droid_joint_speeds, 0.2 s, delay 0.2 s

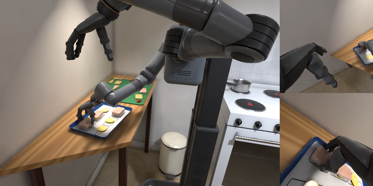R joints 30 2 -62 78 -9 -83 83, 522 92 34, -1 1 -100, 97 -23 -2, 53, tips 16 11 124, 27 81 125, 6 81 125, -13 42 58. L joints 98 144 -78 129 -69 70 -172, 361 365 465, -1 0 -100, -100 0 1, 96, tips 17 13 122, 29 -106 123, 6 -107 125, -18 -107 121. Torso joints 811. Base. Camera 127 940 603, 12 -91 -40, -99 -15 5

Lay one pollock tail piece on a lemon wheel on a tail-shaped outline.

[0.01, 0.02, 0.08, 0.20, 0.02, -0.17, -0.10, 0.35, 0.000, -0.014, 0.000, 0.001, 0.013, 0.000, 0.000, 0.013, 0.000, -0.001, -0.003, 0.022, 0.00, 0.00, 0.00, 0.00, 0.00, 0.00, 0.00, 0.00, 0.000, 0.000, 0.000, 0.000, 0.000, 0.000, 0.000, 0.000, 0.000, 0.000, 0.000, 0.000, 0.000, 0.000, 0.000, 0.00]
